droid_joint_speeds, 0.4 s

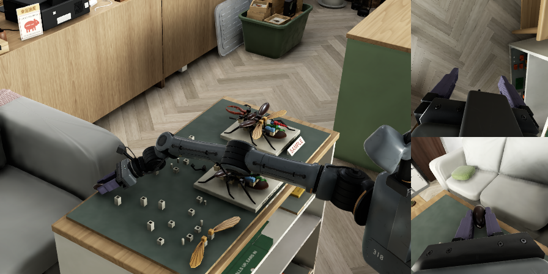R joints 99 53 131 33 45 -15 14, 529 -899 877, 79 -37 -49, -41 -91 4, 28. L joints 22 -10 -37 90 13 -114 26, 462 -37 707, 0 0 -100, 0 -100 0, 94. Torso joints 251. Base. Camera 1135 634 2110, -47 -70 -54, -84 55 2

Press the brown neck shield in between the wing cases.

[0.07, -0.01, -0.06, 0.03, 0.02, 0.01, 0.00, 1.00, 0.00, 0.00, 0.00, 0.00, 0.00, 0.00, 0.00, 0.00, 0.000, 0.000, 0.000, 0.000]
